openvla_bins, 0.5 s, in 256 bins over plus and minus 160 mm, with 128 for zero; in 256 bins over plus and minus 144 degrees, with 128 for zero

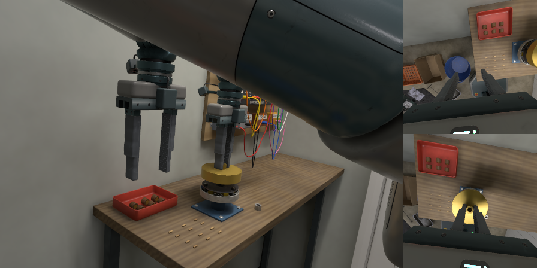R 58 83 767, -9 98 18, 64 -8 76, 22. L -102 68 533, -9 98 17, 64 -8 77, 69. Base. Camera 349, 9 -98 -18

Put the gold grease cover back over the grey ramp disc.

128 141 131 128 128 128 0 128 128 128 128 128 128 138 128 128 128
